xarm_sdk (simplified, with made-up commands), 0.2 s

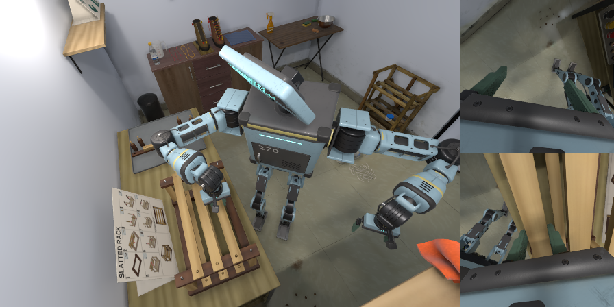R 396 -183 240, 0 0 -100, 66 -75 0, 38. L 260 435 135, 0 0 -100, 0 -100 0, 110. Base. Camera 728 93 1084, -56 -31 -77, -38 92 -9
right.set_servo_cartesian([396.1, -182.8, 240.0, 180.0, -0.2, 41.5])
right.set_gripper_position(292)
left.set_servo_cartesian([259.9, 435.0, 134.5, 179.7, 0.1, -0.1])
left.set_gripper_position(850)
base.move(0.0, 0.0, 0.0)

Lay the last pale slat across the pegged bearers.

right.set_servo_cartesian([395.3, -183.3, 236.0, 180.1, -0.1, 41.5])
right.set_gripper_position(215)
left.set_servo_cartesian([260.8, 434.7, 135.4, 179.7, 0.0, -0.1])
